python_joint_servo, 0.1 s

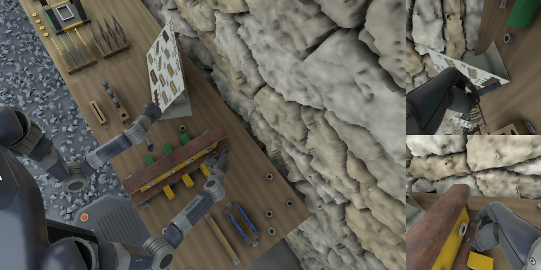R joints 20 41 -46 49 70 -38 6, 656 -55 90, -1 71 -71, 100 0 -1, 10, tips 15 29 124, 16 65 125, 6 44 74, -10 40 66, -22 39 60. L joints -57 18 50 96 -56 -68 -10, 510 257 151, 0 71 -70, -100 0 0, 2, tips 15 -36 124, 16 -61 125, 6 -45 63, -10 -42 56, -22 -42 51. Torso joints 668. Base. Camera 321 -341 1286, 27 30 -91, 83 -55 7
right.servo_j([0.353, 0.719, -0.798, 0.860, 1.227, -0.669, 0.097])
right.gripper.move(0.010)
right.move_thumb(0.015, 0.029, 0.124)
right.move_index(0.016, 0.065, 0.125)
right.move_middle(0.006, 0.044, 0.074)
right.move_ring(-0.010, 0.040, 0.066)
right.move_little(-0.022, 0.039, 0.060)
left.servo_j([-0.986, 0.322, 0.871, 1.671, -0.973, -1.187, -0.178])
left.gripper.move(0.002)
left.move_thumb(0.015, -0.036, 0.124)
left.move_index(0.016, -0.061, 0.125)
left.move_middle(0.006, -0.045, 0.063)
left.move_ring(-0.010, -0.042, 0.056)
left.move_little(-0.022, -0.042, 0.051)
torso.move(0.668)
base.move(0.000, 0.000, 0.000)

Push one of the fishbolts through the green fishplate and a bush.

right.servo_j([0.354, 0.718, -0.798, 0.862, 1.227, -0.670, 0.096])
right.gripper.move(0.011)
right.move_thumb(0.015, 0.028, 0.124)
right.move_index(0.015, 0.065, 0.126)
right.move_little(-0.021, 0.039, 0.060)
left.servo_j([-0.902, 0.511, 0.865, 1.592, -0.894, -1.186, -0.237])
left.gripper.move(0.000)
left.move_thumb(0.021, -0.075, 0.102)
left.move_index(0.025, -0.019, 0.100)
left.move_ring(-0.010, -0.041, 0.057)
left.move_little(-0.022, -0.042, 0.050)
